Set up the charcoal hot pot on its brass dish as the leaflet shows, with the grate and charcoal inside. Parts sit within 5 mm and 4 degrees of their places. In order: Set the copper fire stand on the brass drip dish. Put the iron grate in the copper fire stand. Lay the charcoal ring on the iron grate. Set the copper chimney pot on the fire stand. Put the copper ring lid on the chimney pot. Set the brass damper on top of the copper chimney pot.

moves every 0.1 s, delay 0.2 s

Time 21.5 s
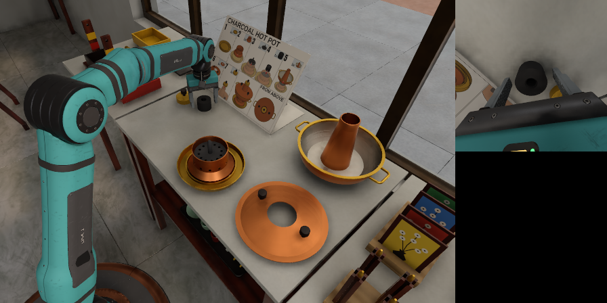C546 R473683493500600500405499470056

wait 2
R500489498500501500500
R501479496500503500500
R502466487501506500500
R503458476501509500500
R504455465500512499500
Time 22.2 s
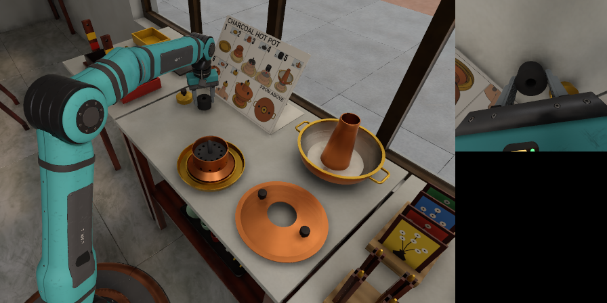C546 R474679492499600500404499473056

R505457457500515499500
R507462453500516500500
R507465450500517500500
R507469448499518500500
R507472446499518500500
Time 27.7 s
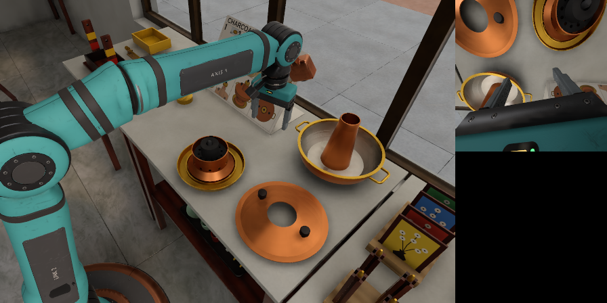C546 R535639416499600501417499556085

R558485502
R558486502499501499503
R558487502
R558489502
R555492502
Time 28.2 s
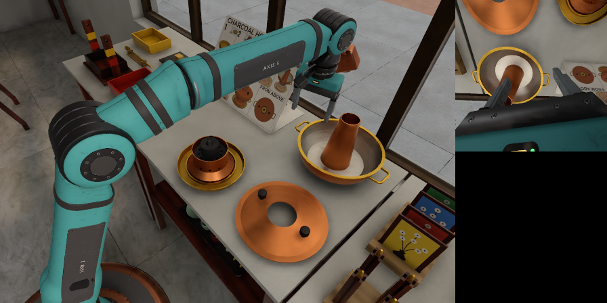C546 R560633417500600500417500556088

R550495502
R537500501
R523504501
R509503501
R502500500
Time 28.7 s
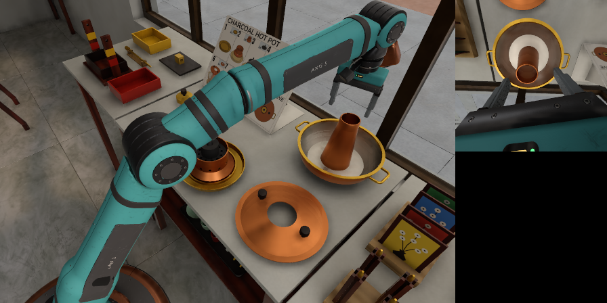C546 R583632417500600500418500557088

hold
R499500500
hold
hold
hold
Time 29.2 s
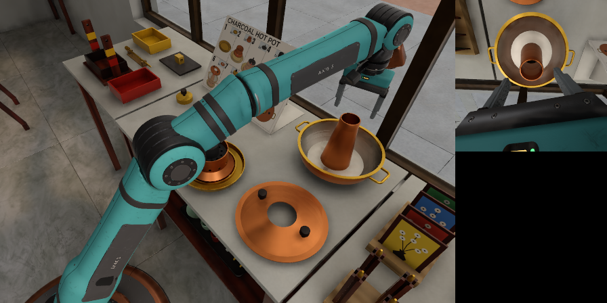C546 R585633417500600500418500557088

hold
hold
R498498500
R497498501
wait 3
R498505500
R498512500501501500500
R498521499
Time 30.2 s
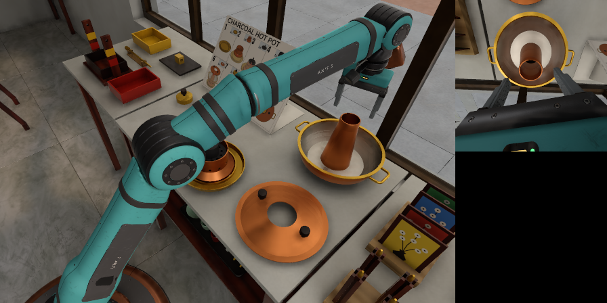C546 R585633417500600500418500557088

R498525499
R498524499
R499518500
R499509500
hold
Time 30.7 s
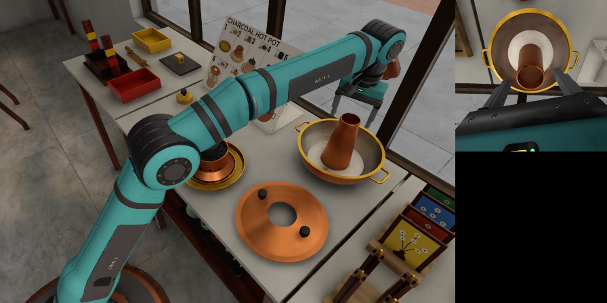C546 R584643417500600500418499557088

hold
R498498500500500500460
R499499500500500500460
R499499500500500500462
hold
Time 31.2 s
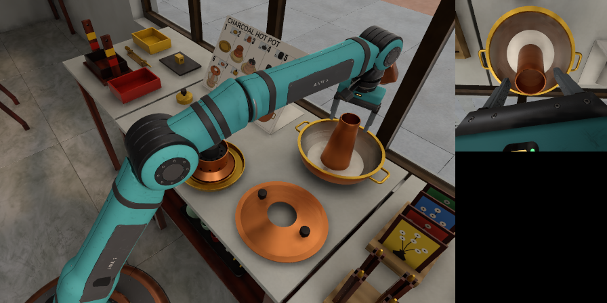C546 R584645417500600501418499557058

hold
hold
R495491500
R490482500
R476472500
R461465498
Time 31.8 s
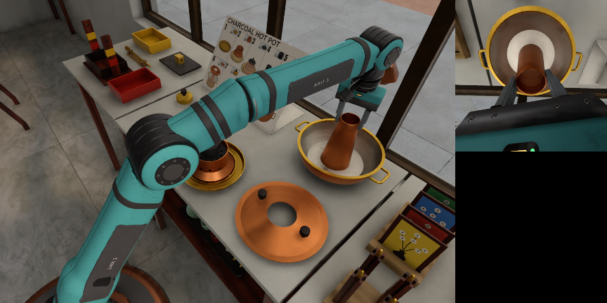C546 R583643417499600500418499557056

R449459498
R443460498
R442464499
R442468498
R441468498
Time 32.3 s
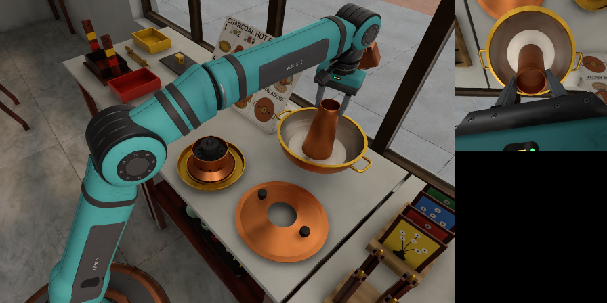C546 R562630417499600500418499557056

R441468497
R440469498
R440470498
R440472498
R439474497
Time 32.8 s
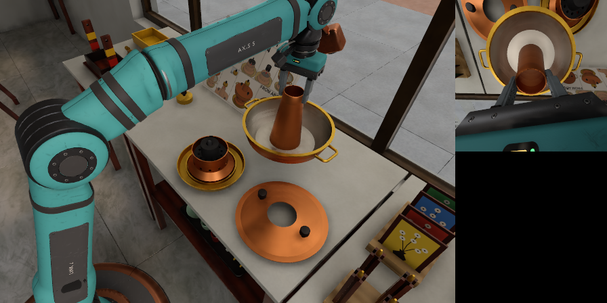C546 R535618416499600500418499558056

R438476497
R437479497
R437483497
R437487497
R439492497501499500500
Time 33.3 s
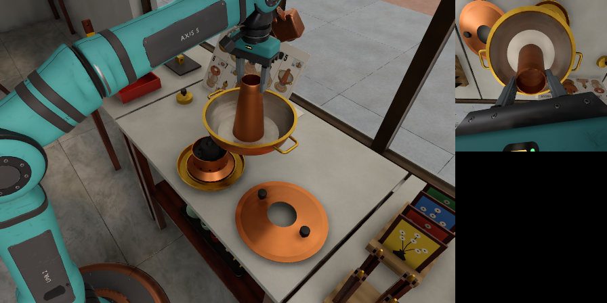C546 R503610415500600500418499558056

R444496497
R457502497
R472504498
R487503499
R495499500
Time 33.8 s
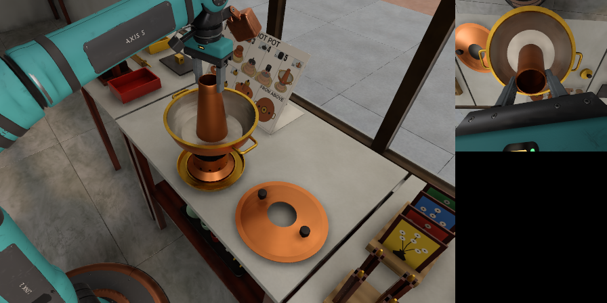C546 R483612415499600501418499557056

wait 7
R500495499
hold
hold
hold
R500501498499500500500
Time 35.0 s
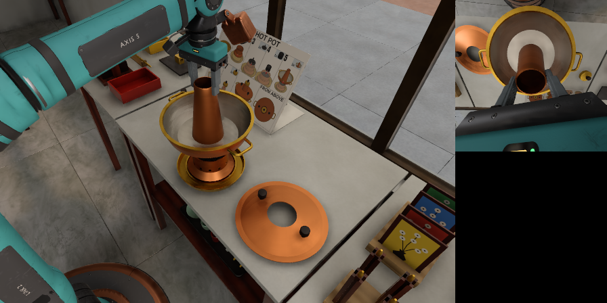C546 R482612415499600501418499557056

R501509497499500499500
R500518498
R499522498
R498519499
R500514499
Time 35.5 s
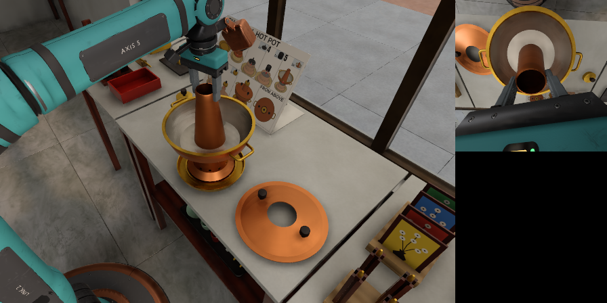C546 R483621414501600501418500557056

R499509499
R499506499
hold
hold
hold
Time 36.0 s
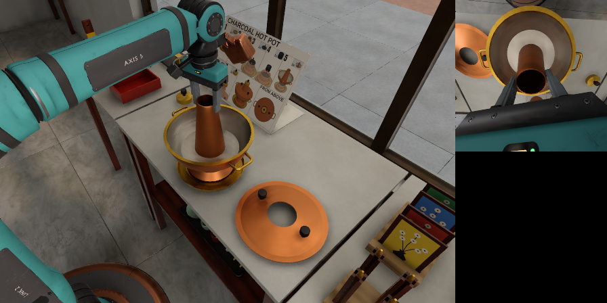C546 R483626414500600500418500557056

hold
R500500499500500500522
hold
hold
hold
hold
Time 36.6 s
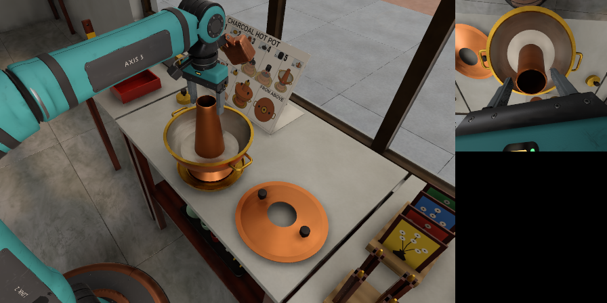C546 R483626414500600500418500557078

hold
R499489499
R499480499
R502473494
R508473487500501500500
R518476473500502500500
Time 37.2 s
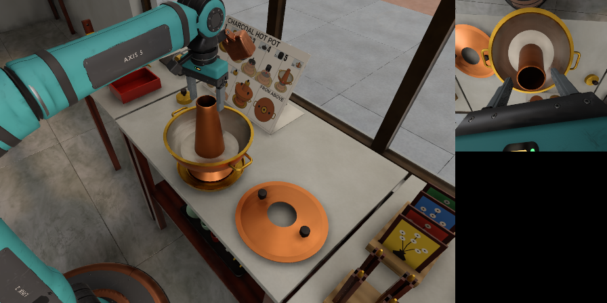C546 R483621414500600500418500557078

R527481461500503500497
R534491454500504500500
R538500453499504500494
R539511455499504499500
R540519457499504499492
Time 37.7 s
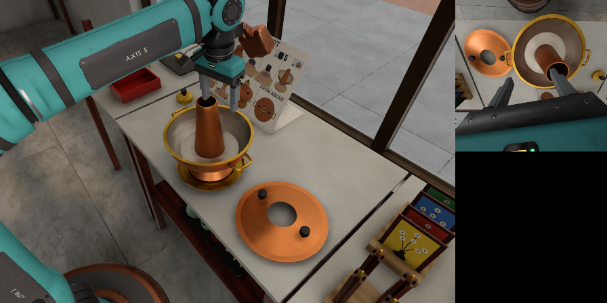C546 R495614397499600501421499561069

R539526460500505499500
R539531463500505500492
R538535466499505500500
R537537467499505499496
R536539468499505499500
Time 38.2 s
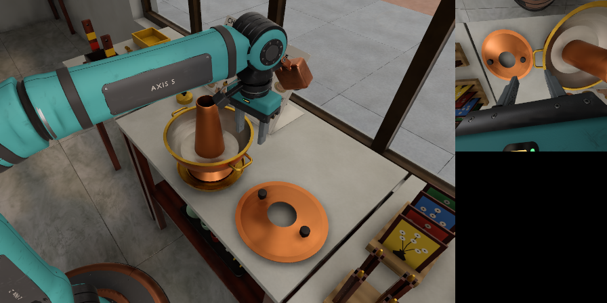C546 R514626379499600501425499567053

R535540469500505499500
R534541470500505499500
R533541469500505499500
R533542469499504500500
R532541469499504500500
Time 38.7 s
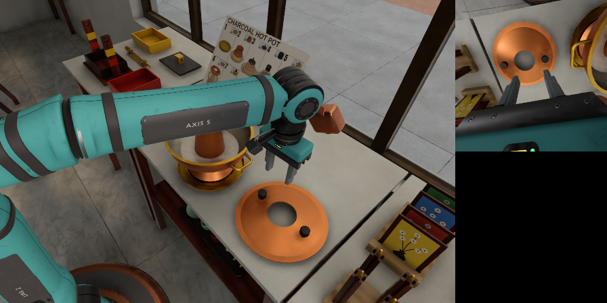C546 R530645364500600501431499573049

R531541470499504499500
R528538472500503499500
R521532478500502499500
R514523486
R505512493
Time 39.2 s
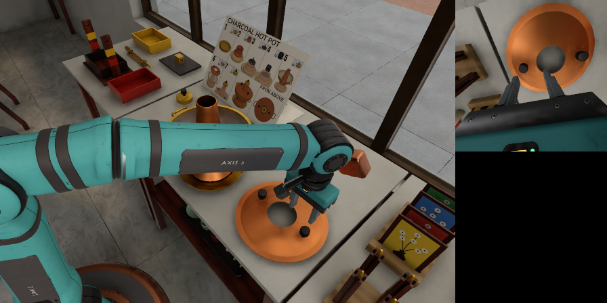C546 R545665350500600500436499577049

R501504497
hold
R499498500500501500500
hold
hold
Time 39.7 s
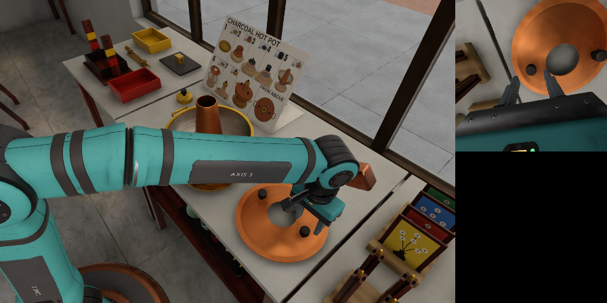C546 R546668349500600500436500577049

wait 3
R498499501
hold
hold
R498498500
hold
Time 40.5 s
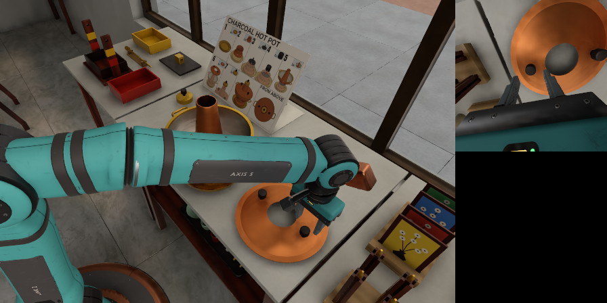C546 R546668349500600500436500577049

hold
R499504500
R499511499
R499520499500499500500
R500523499
R499522500
R499516500
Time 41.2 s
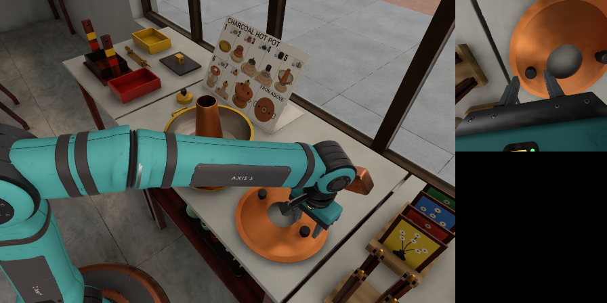C546 R546674349500600500436500577049

R499508500
R499503500
hold
R499499500499500500462
hold
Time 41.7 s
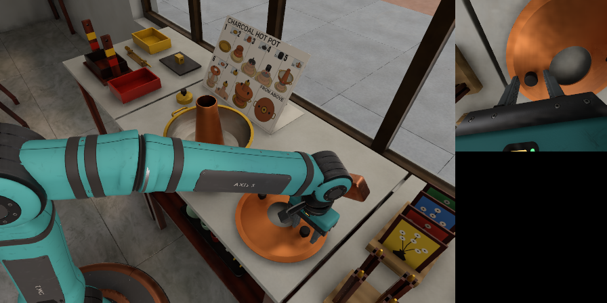C546 R546679349500600500436500577049

hold
hold
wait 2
R499488499
R500476498
R505458494501500500500
